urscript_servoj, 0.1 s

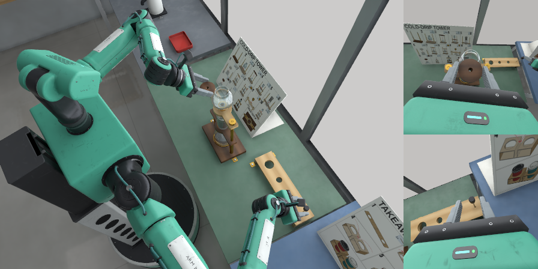R joints 97 93 -123 122 20 -51 -93, 509 -560 187, 68 -33 -66, -44 -90 -1, 44. L joints 91 18 -73 129 53 -97 -102, 482 -51 441, 68 -31 -66, -42 -91 -1, 56. Torso joints 641. Base. Camera 122 -582 1215, 25 43 -87, 78 -61 -8
servoj([1.6887, 1.6318, -2.1504, 2.1245, 0.3543, -0.8935, -1.6184]) # right
rq_move(152) # right
servoj([1.5880, 0.3138, -1.2725, 2.2520, 0.9195, -1.6977, -1.7744]) # left
rq_move(124) # left
set_torso([0.641])
set_base([0.000, 0.000, 0.0000])

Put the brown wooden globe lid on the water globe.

servoj([1.6887, 1.6320, -2.1505, 2.1242, 0.3542, -0.8926, -1.6185]) # right
servoj([1.5764, 0.3148, -1.2921, 2.2620, 0.8931, -1.6882, -1.7726]) # left
rq_move(144) # left
set_base([0.000, 0.000, -0.0001])
